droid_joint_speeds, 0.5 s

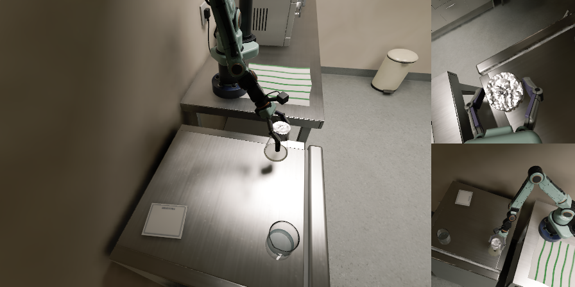R joints 44 46 22 126 -19 -10 118, 390 -44 123, 56 33 -76, 50 -86 0, 73. Camera 714 -428 621, -60 27 -76, 48 87 -7

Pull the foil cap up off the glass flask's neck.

[0.00, 0.01, 0.00, 0.00, 0.00, -0.01, -0.01, 0.35]
